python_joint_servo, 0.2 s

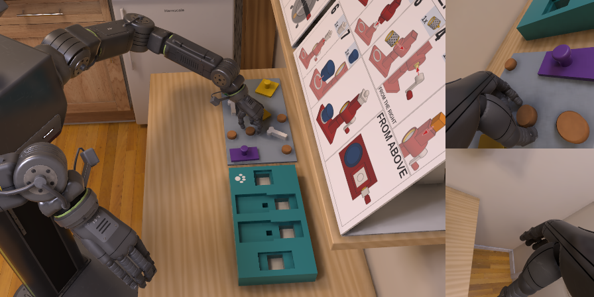R joints 140 40 -119 100 97 -68 56, 544 -164 414, 0 0 -100, 100 0 0, 81, tips 13 -10 103, 18 89 104, 3 90 105, -11 90 102, -24 88 86. L joints -21 67 10 92 69 -42 -2, 437 519 25, 0 0 -100, -100 0 0, 23, tips 13 -14 104, 12 -64 105, 5 -36 62, -8 -33 56, -18 -32 50. Torso joints 806. Base. Camera 857 -400 1093, -32 57 -76, 87 49 0
right.servo_j([2.447, 0.698, -2.079, 1.749, 1.690, -1.191, 0.983])
right.gripper.move(0.081)
right.move_thumb(0.013, -0.010, 0.103)
right.move_index(0.018, 0.089, 0.104)
right.move_middle(0.003, 0.090, 0.105)
right.move_ring(-0.011, 0.090, 0.102)
right.move_little(-0.024, 0.088, 0.086)
left.servo_j([-0.365, 1.167, 0.177, 1.613, 1.202, -0.739, -0.038])
left.gripper.move(0.023)
left.move_thumb(0.013, -0.014, 0.104)
left.move_index(0.012, -0.064, 0.105)
left.move_middle(0.005, -0.036, 0.062)
left.move_ring(-0.008, -0.033, 0.056)
left.move_little(-0.018, -0.032, 0.050)
torso.move(0.806)
base.move(0.000, 0.000, 0.000)

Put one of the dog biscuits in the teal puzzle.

left.gripper.move(0.016)
left.move_thumb(0.013, -0.020, 0.104)
left.move_index(0.013, -0.059, 0.105)
left.move_ring(-0.008, -0.034, 0.055)
